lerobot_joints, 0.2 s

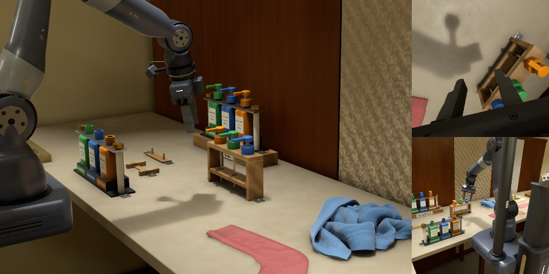R joints 2 25 96 5 48 34, 505 -2 193, 20 6 -98, 62 77 17, 44. Torso joints 494. Base. Camera -243 -1394 549, 48 85 -24, 87 -50 -3
{"j1.pos": 2.1, "j2.pos": 25.3, "j3.pos": 95.8, "j4.pos": 5.0, "j5.pos": 47.7, "j6.pos": 34.4, "grip.pos": 40, "t1.pos": 494.0, "forward.pos": 0.0, "left.pos": 0.0, "turn_left.pos": 0.0}

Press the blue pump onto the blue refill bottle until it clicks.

{"j1.pos": 5.6, "j2.pos": 27.6, "j3.pos": 92.2, "j4.pos": 6.9, "j5.pos": 47.1, "j6.pos": 12.3, "grip.pos": 44, "t1.pos": 494.0, "forward.pos": 0.1, "left.pos": -0.1, "turn_left.pos": 0.0}
